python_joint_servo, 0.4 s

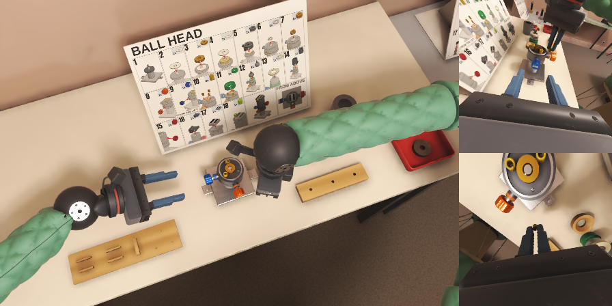R joints 96 40 -87 131 98 -92 26, 540 -58 80, 0 0 -100, 91 -42 0, 9. L joints 92 73 -96 132 142 -30 120, 577 148 108, 9 -93 -35, -100 -9 0, 45. Torso joints 466. Camera 295 99 950, 36 -10 -93, -26 -97 0
right.servo_j([1.680, 0.690, -1.510, 2.281, 1.712, -1.614, 0.458])
right.gripper.move(0.009)
left.servo_j([1.605, 1.274, -1.680, 2.303, 2.475, -0.523, 2.093])
left.gripper.move(0.045)
torso.move(0.466)

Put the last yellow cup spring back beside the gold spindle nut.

right.servo_j([1.727, 0.581, -1.464, 2.146, 1.780, -1.660, 0.444])
right.gripper.move(0.008)
left.servo_j([1.607, 1.273, -1.681, 2.303, 2.473, -0.522, 2.097])
